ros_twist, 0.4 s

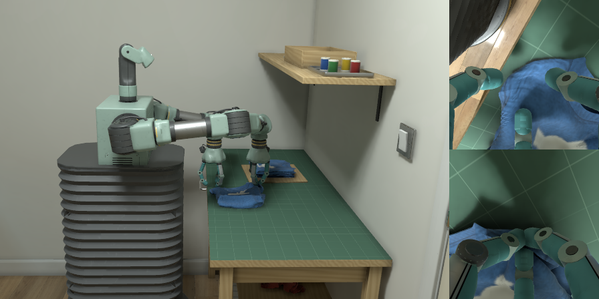R 526 53 46, 0 0 -100, 50 -87 0, 0, tips 0 -5 147, 5 3 148, -10 6 146. L 348 53 44, 0 0 -100, 50 87 0, 45, tips 0 31 146, 26 -16 147, -26 -16 147. Base. Camera 271 -1641 672, 7 96 -28, 100 -6 3

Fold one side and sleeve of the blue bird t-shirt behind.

right_twist: {linear: {x: 0.000, y: 0.000, z: 0.000}, angular: {x: 0.00, y: 0.00, z: 0.00}}
right_gripper: {position: 0.037}
right_thumb: {thumb_x: 0.000, thumb_y: 0.000, thumb_z: 0.000}
right_index: {index_x: 0.000, index_y: 0.000, index_z: 0.000}
right_middle: {middle_x: 0.000, middle_y: 0.000, middle_z: 0.000}
left_twist: {linear: {x: -0.004, y: -0.007, z: -0.003}, angular: {x: 0.00, y: 0.00, z: 0.00}}
left_gripper: {position: 0.042}
left_thumb: {thumb_x: 0.000, thumb_y: -0.002, thumb_z: -0.001}
left_index: {index_x: -0.003, index_y: 0.004, index_z: 0.000}
left_middle: {middle_x: 0.003, middle_y: 0.007, middle_z: 0.000}
cmd_vel: {linear: {x: 0.000, y: 0.000}, angular: {z: 0.000}}
